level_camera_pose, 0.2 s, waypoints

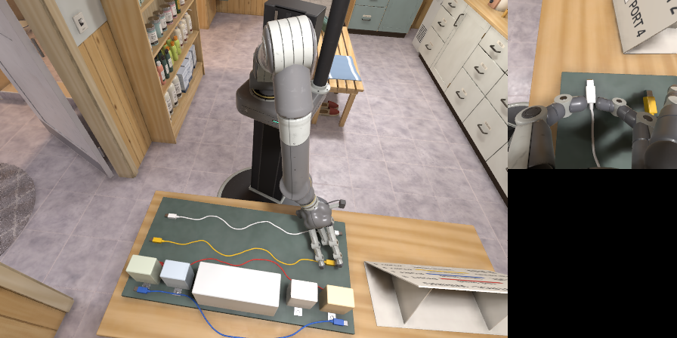R 310 862 413, 57 80 -19, -19 -10 -98, 12, tips 0 -20 158, 30 125 157, 0 15 160, -30 125 157. Base. Camera 886, 3 78 63, 100 -4 0
R577715353557580481481490402012t500500500i500500500m500500500r500500500 B500500500

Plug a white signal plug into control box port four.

R577716353557580480481490402000t500507497i500493506m500489494r500493506
